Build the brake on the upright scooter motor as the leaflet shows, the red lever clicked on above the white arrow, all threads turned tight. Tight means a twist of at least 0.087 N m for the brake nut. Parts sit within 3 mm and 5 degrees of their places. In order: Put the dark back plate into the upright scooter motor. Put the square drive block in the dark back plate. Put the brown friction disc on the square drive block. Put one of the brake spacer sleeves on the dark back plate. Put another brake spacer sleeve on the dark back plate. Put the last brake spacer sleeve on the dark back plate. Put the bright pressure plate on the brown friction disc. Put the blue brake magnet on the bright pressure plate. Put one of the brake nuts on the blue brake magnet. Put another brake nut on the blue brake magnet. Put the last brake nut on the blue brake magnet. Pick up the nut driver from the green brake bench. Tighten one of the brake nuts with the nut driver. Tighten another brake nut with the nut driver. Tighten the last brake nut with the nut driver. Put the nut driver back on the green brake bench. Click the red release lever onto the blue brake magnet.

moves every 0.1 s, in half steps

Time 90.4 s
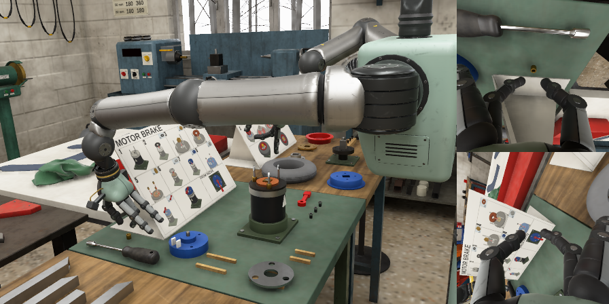C517 R516587595432562540572566519025t500478645i523601631m500520647r477600632e614513616 L427624511512596523412500547025t500523645i523399630m500480647r477399630e484538460

R502496496 L506498492
R502496493 L507498489
L508498491
hold
R502498499
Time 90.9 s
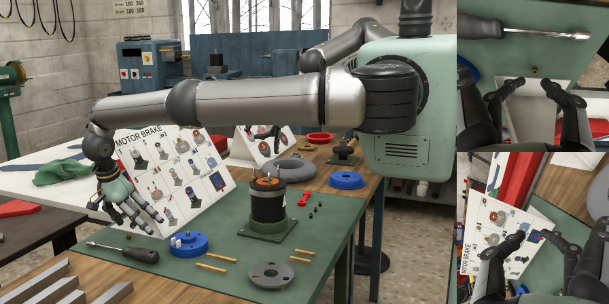C517 R516587594432562540572566519025t500478645i523601631m500520647r477600632e614513616 L427624510512597523412500547025t500523645i523399630m500480647r477399630e483538457

hold
hold
R500496497
Re495504497 Le505508509
Re499510496 L505496496e502512506
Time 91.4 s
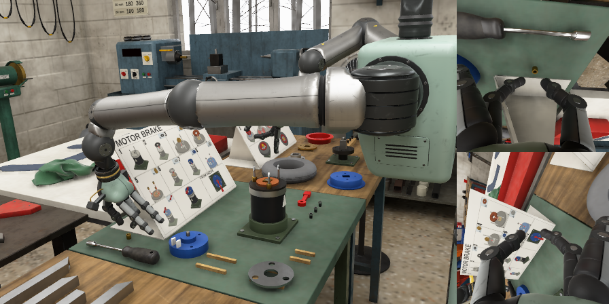C517 R516587594432562540572566519025t500478645i523601631m500520647r477600632e614513616 L427624510512597523412500547025t500523645i523399630m500480647r477399630e483538457

Re502516493 Le500516503
Re503516495 Le501516502
Re503518495 L506498495e501516504
Re502518496 L505498496e502516506
R503500497e500516494 Le502516506
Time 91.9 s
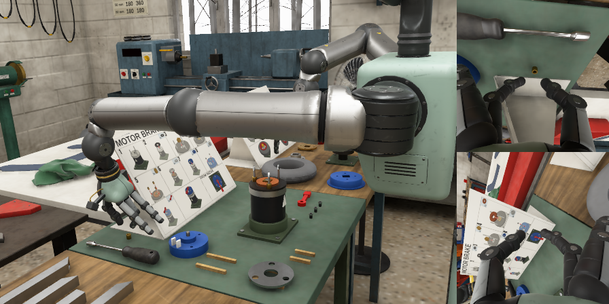C517 R516587594432562540572566519025t500478645i523601631m500520647r477600632e615518615 L427624510512597523412500547025t500523645i523399630m500480647r477399630e482542456

Re499512496 L506500498e504512507
Re497508497 Le502508509
hold
hold
hold
L506500495500498500500
